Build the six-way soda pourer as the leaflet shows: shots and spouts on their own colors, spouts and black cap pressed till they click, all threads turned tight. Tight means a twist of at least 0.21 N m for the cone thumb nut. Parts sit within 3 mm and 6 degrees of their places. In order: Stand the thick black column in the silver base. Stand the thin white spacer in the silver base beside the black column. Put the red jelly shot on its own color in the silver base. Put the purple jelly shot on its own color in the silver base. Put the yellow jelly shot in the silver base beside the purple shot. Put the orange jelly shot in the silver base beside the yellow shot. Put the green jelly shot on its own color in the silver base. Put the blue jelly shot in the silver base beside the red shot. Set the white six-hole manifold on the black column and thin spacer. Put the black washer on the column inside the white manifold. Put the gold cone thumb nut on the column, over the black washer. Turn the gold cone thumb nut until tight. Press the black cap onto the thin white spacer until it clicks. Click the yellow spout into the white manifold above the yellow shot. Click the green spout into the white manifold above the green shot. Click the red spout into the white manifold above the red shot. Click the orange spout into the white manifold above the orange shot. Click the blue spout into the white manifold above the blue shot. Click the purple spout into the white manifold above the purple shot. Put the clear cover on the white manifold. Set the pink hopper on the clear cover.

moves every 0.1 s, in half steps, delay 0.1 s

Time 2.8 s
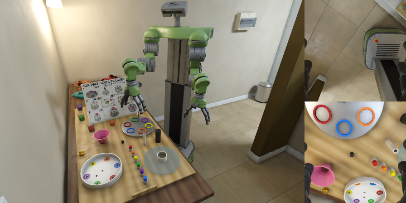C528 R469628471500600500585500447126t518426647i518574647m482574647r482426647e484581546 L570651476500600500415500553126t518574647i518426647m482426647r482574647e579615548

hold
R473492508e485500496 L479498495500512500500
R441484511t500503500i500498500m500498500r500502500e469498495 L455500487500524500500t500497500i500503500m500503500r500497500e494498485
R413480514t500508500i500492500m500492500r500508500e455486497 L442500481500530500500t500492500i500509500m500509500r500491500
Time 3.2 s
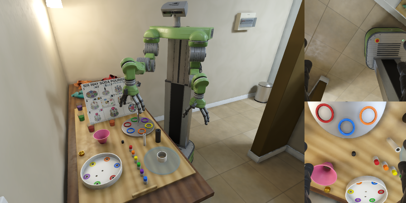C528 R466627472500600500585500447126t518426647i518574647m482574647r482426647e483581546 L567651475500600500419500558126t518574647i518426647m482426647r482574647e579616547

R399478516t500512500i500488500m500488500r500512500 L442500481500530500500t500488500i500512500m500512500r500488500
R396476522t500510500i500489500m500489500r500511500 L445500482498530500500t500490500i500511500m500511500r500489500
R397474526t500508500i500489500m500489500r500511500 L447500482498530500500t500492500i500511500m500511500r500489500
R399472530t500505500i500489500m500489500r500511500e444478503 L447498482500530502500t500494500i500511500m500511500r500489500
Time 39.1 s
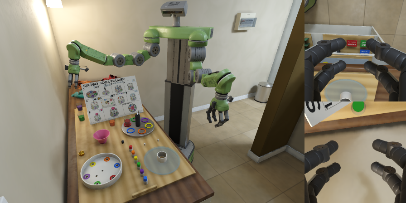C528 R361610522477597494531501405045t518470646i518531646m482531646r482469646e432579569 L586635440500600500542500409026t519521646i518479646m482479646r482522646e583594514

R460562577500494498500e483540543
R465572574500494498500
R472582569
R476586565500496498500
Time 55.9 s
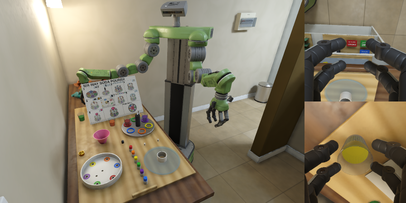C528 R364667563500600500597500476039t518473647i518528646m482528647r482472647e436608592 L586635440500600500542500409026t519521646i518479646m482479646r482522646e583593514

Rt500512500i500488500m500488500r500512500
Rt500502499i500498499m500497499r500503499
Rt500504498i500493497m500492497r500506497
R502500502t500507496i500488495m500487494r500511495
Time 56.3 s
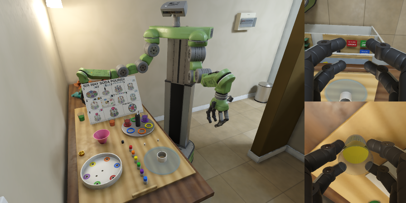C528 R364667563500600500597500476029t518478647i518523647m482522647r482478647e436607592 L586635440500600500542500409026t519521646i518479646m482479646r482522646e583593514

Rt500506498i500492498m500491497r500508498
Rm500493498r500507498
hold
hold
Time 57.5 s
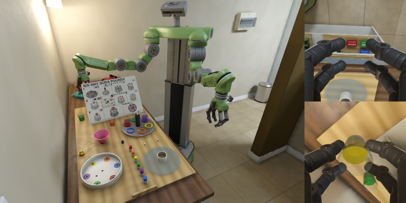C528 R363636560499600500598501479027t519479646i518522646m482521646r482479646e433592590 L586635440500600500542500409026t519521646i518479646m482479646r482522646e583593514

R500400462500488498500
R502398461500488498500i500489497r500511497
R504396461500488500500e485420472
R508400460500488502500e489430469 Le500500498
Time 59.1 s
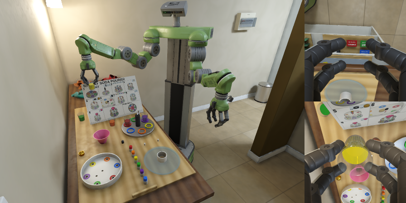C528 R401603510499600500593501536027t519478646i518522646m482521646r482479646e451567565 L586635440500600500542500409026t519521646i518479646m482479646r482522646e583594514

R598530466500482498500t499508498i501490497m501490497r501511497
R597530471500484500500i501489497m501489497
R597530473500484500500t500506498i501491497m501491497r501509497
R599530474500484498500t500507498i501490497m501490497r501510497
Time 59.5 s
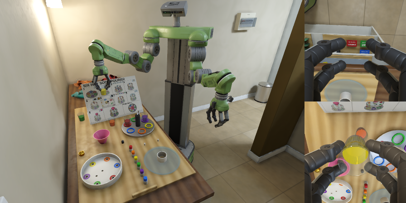C528 R420609504499600499589501546026t518479646i518522646m482521646r482479646e460573564 L586635440500600500542500409026t519521646i518479646m482479646r482522646e583594514

R599530476500486498500t500506498i501491497m501491497r501509497
R598530478502488498500t500505498i501493498m501492498r501507498
R598532480502486498500m501493498
R598530480500486500500
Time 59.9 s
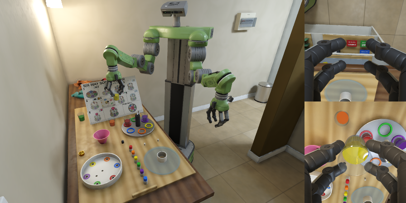C528 R442616498500600500583500555027t518479646i518522646m482521646r482479646e471580564 L586635440500600500542500409026t519521646i518479646m482479646r482522646e583594514

R600530482500488500500
R601530484500488498500t500505499
R599530486500488498500
R597530487500488498500
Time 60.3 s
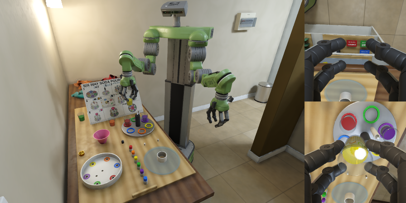C528 R466624493499600500577501564027t519478646i518522646m482521646r482479646e484588563 L586635440500600500542500409026t519521646i518479646m482479646r482522646e583594514

R595538489500488498500e540522500
R590550490500490498500
R570570493500492500500e529542502
R548586496500494500500t500506498i501492498m501492498r501508498
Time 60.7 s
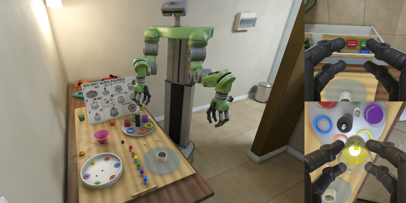C528 R484633490500600500572500569027t519478646i518522646m482521646r482479646e491593563 L586635440500600500542500409026t519521646i518479646m482479646r482522646e583594514

R532594499t500507497i501490497m501490497r501510497
R524592500498498498500t500508498i501489497m501489497r501511497
R516578501t499508498i501489497m501489497r501511497
R512556502i501489497m501489497r501511497
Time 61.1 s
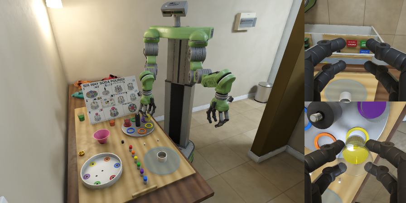C528 R491654489500600500570500571026t519479646i518522646m482521646r482479646e495606564 L586635440500600500542500409026t519521646i518479646m482479646r482522646e583594514

R507528503i501489497m501489497r501511497
Rt500506497i501491497m501491497r501509497
Rt500505498i501493498m501493498r501506498
R498498502500498500500i501493498m501493498r501506498
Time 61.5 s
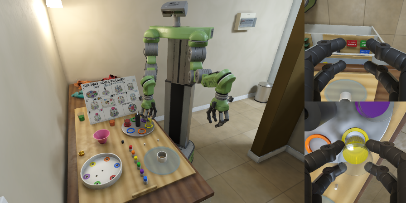C528 R492659489500600500570500571027t518479646i518522646m482521646r482479646e496611565 L586635440500600500542500409026t519521646i518479646m482479646r482522646e583594514

Ri501493498m501493498r501507498
Ri501493498m501493498r501507498
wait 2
R499498504
R497498507
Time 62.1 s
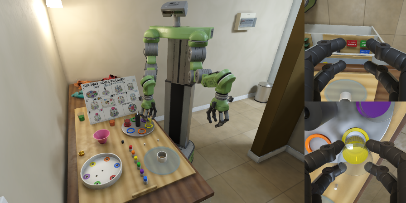C528 R492659489500600500570500572027t518479646i518522646m482521646r482479646e496611565 L586635440500600500542500409026t519521646i518479646m482479646r482522646e583594514

hold
hold
hold
R500506502
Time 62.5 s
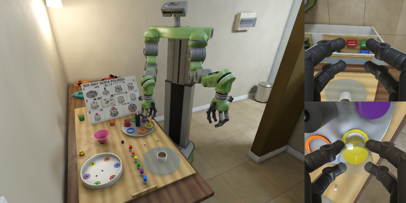C528 R492659489500600500570500572027t518479646i518522646m482521646r482479646e496611565 L586635440500600500542500409026t519521646i518479646m482479646r482522646e583594514

R500514502498500498500
R500518502
R499516504
hold
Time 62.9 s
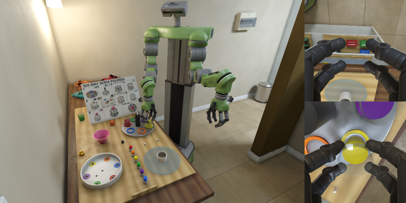C528 R492663489501600499570500572027t518479646i518522646m482521646r482479646e495613566 L586635440500600500542500409026t519521646i518479646m482479646r482522646e583594514

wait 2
R500500502t500504499i501495498m501495498r501505498
Rt500501500i500498500m500498500r500502500
Rt500499500i500501500m500501500r500499500
Rt500499500i500501500m500501500r500499500
Rt500498500i500502500m500502500r500498500
Rt500498500i500502500m500502500r500498500
R499498504t500495500i500505500m500506500r500495500
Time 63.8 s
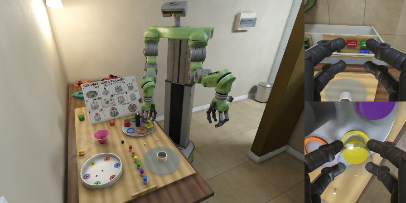C528 R492663489501600499570500572032t518476646i518524646m482523646r482476646e495613566 L586635440500600500542500409026t519521646i518479646m482479646r482522646e583594514

Rm500505500
Rr500496500
hold
R500494502t500499500
R500472502
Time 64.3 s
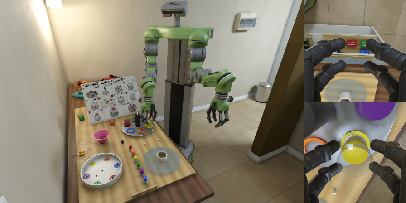C528 R492663489501600499570500572041t518472646i518529646m482528647r482471646e495613566 L586635440500600500542500409026t519521646i518479646m482479646r482522646e583594514

R499446504
R500428510
R499426522
R501452544
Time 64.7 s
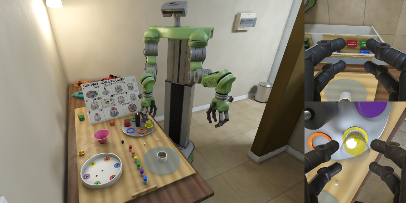C528 R492653490501600499570500572041t518471646i518529646m482529647r482471646e495609566 L586635440500600500542500409026t519521646i518479646m482479646r482522646e583594514

R502482562t500498500i500502500m500502500r500498500
R502502564
R503510554m500502500
R501510532
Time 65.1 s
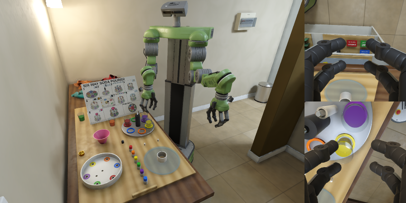C528 R492647500501600498570501572044t518470646i518530646m482530647r482470646e496607575 L586635440500600500542500409026t519521646i518479646m482479646r482522646e583594514

hold
hold
hold
hold
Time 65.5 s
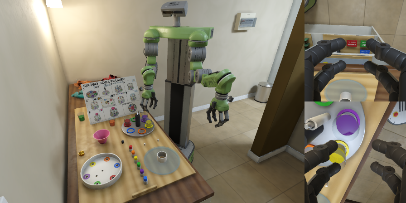C528 R493649504501600499570500572045t518469646i518531646m482531647r482469646e496609579 L586635440500600500542500409026t519521646i518479646m482479646r482522646e583594514

hold
R499500506
hold
hold
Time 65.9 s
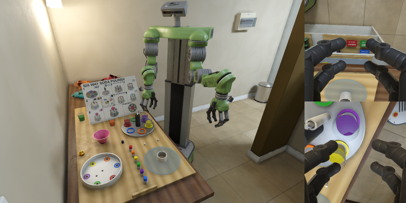C528 R493649504501600499570500572045t518469646i518531646m482531647r482469646e496609579 L586635440500600500542500409026t519521646i518479646m482479646r482522646e583594514

hold
B503503503
B511510511
B523520522
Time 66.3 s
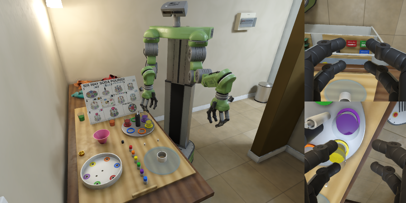C528 R493649503501600499569500572045t518469646i518531646m482531647r482469646e496609578 L587635439500600500542500409026t519521646i518479646m482479646r482522646e584594514

B533529532
B540535538
B541538540
B539536539
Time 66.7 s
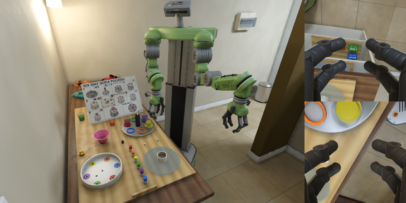C528 R507649478501600499562500579045t518469646i518531646m482531647r482469646e502609556 L607635424500600500551500414026t519521646i518479646m482479646r482522646e595594500

B534530534
B525522525
B512511513
R492496513
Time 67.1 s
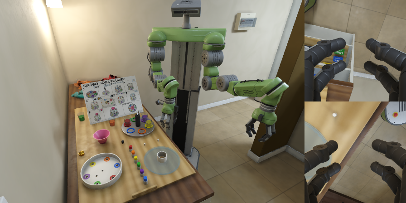C528 R524649456500600500554500584045t518469646i518531646m482531647r482469646e511609533 L628636411500600501559501419026t519521646i518479646m482479646r482522646e609594486

hold
hold
hold
hold
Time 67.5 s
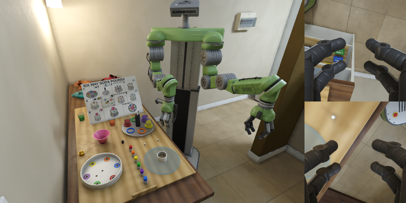C528 R522648459501600499554500584045t518469646i518531646m482531647r482469646e512609532 L627634414500600500559500419026t519521646i518479646m482479646r482522646e610594486

hold
hold
hold
hold
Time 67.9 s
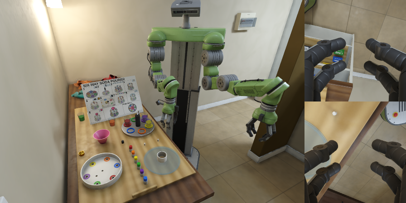C528 R523649457501600500554500584045t518469646i518531646m482531647r482469646e512609531 L628635412500600500559500419026t519521646i518479646m482479646r482522646e610594485

R493498505
R470500505500508500500
R442502507500518500500
R417502513500526500500
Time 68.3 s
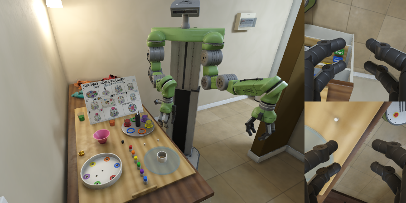C528 R519649458501600499558500582045t518469646i518531646m482531647r482469646e511609532 L627635413500600500559500419026t519521646i518479646m482479646r482522646e610594485

R400502520500530500500
R391500525500532500500
R391500529500532502500
R394500531500534502500
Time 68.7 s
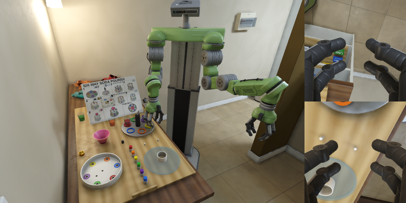C528 R497649462501600499575500567045t518469646i518531646m482531647r482469646e504610536 L627635413500600500559500419026t519521646i518479646m482479646r482522646e610594485

R396502535502534502500
R396502537502532500500
R397502541500532500500
R398502545500534502500
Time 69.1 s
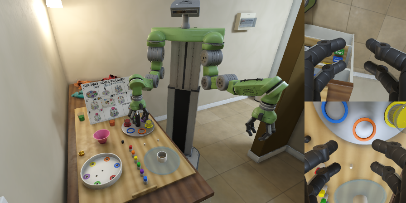C528 R475650469501600499589499546045t518469646i518531646m482531647r482469646e497611539 L628635413500600500559500419026t519521646i518479646m482479646r482522646e610594485

R399504550500534502500
R403504552500532502500
R404504556500534502500
R406506557502534502500 L500498502
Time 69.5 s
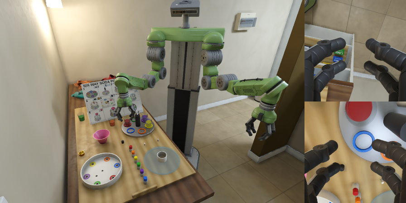C528 R451651481501600499598500519045t518469646i518531646m482531647r482469646e490612544 L627635413500600500559500419026t519521646i518479646m482479646r482522646e610594485

R408512561502532502500
R414524560500530502500
R422532559500528502500
R441530548500522502500
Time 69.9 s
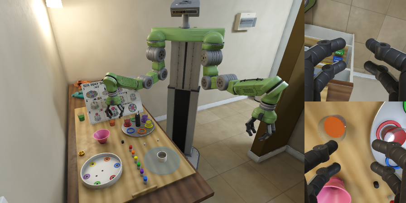C528 R434655492500600499600500498045t518469646i518531646m482531647r482469646e485614546 L627635413500600500559500419026t519521646i518479646m482479646r482522646e610594485

R459526537500516502500
R479514520500508502500
hold
R500498502
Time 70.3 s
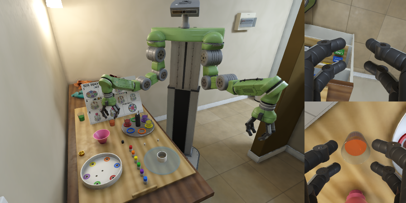C528 R426659499500600500599500489045t518469646i518531646m482531647r482469646e482618548 L627635413500600500559500419026t519521646i518479646m482479646r482522646e610594485

hold
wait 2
R500500500
R502500500
hold
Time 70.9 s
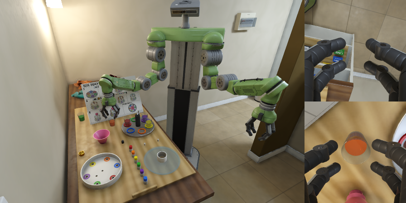C528 R426659498499600500599500489045t518469646i518531646m482531647r482469646e482618548 L627635413500600500559500419026t519521646i518479646m482479646r482522646e610594485

hold
hold
R500516502500502500500
R500530500
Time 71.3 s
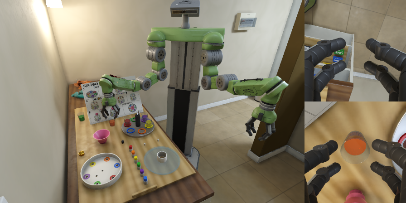C528 R426660498499600500599501489045t518469646i518531646m482531647r482469646e482618548 L627635413500600500559500419026t519521646i518479646m482479646r482522646e610594485

R500534500
R500528502
R500518502
hold
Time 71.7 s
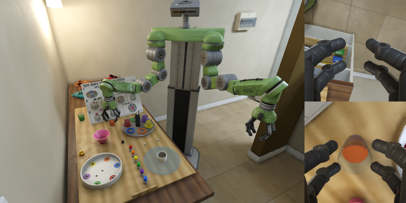C528 R426667498500600500599500488045t518469646i518531646m482531647r482469646e482622548 L627635413500600500559500419026t519521646i518479646m482479646r482522646e610594485

hold
Rt500502500i500498500m500497500r500502500
Rt500508500i500493500m500492500r500508500
Rt500511500i500489500m500488500r500512500
Rt500511500i500489500m500488500r500512500
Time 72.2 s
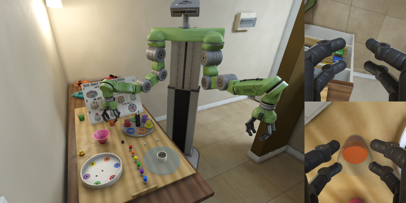C528 R426667498499600500599501488036t518474646i518527646m482526647r482474646e482623548 L627635413500600500559500419026t519521646i518479646m482479646r482522646e610594485

Rt500501500i500499500m500498500r500501500
Rt500502498i500496498m500495497r500504498
Rt500506497i500491496m500490495r500509496
Rt500508497i500489497m500488496r500512496
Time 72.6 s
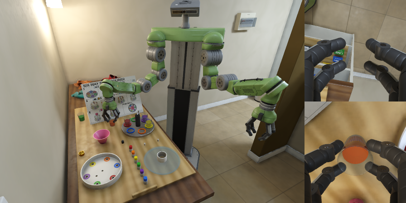C528 R426667498500600500599500488028t519478646i518522646m482522646r482478646e482623548 L627635413500600500559500419026t519521646i518479646m482479646r482522646e610594485

hold
Rr500510497
hold
hold
R502474500
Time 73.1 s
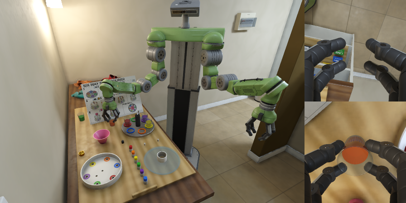C528 R426667498499600500599500488026t519479646i518521646m482520646r482479646e482623548 L627635413500600500559500419026t519521646i518479646m482479646r482522646e610594485

R505450495
R515446477
R528456461
R546468444
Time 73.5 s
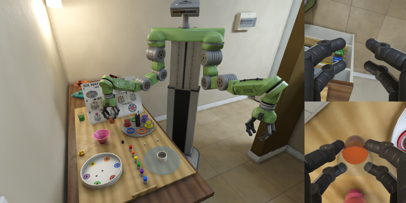C528 R428659496499600500599501488026t519479646i518521646m482520646r482479646e482618547 L627635413500600500559500419026t519521646i518479646m482479646r482522646e610594485

R558480434
R571490434500500498500
R578494441
R584498454
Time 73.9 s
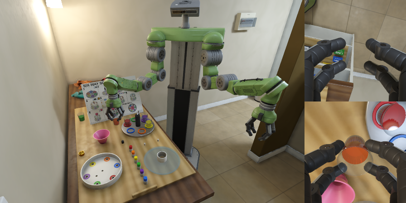C528 R442655480500600500599500488026t519479646i518521646m482520646r482479646e486616539 L627635413500600500559500419026t519521646i518479646m482479646r482522646e610594485

R590500466
R594502477
R595504487
R593510497
